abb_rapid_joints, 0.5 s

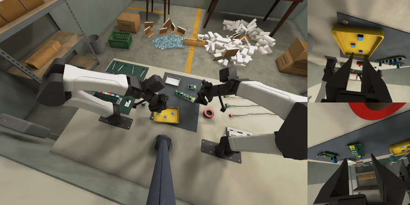R joints 18 -9 134 29 54 -51, 313 -143 873, 15 67 -73, -98 22 0, 54. L joints 58 -25 145 24 75 -22, 172 63 875, 7 -62 -78, 100 9 2, 24. Camera -97 19 1448, 47 14 -87, 28 -96 0
T_ROB_R: MoveAbsJ [17.6,-9.0,134.2,29.1,53.7,-51.1], vmax, fine, tool0;
T_ROB_R: g_MoveTo 54.0;
T_ROB_L: MoveAbsJ [58.3,-25.1,144.6,24.5,74.7,-22.2], vmax, fine, tool0;
T_ROB_L: g_MoveTo 24.0;

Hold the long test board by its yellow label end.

T_ROB_R: MoveAbsJ [19.3,-4.8,135.4,22.3,54.2,-49.1], vmax, fine, tool0;
T_ROB_R: g_MoveTo 54.2;
T_ROB_L: MoveAbsJ [59.5,-19.6,143.9,18.0,75.2,-19.6], vmax, fine, tool0;
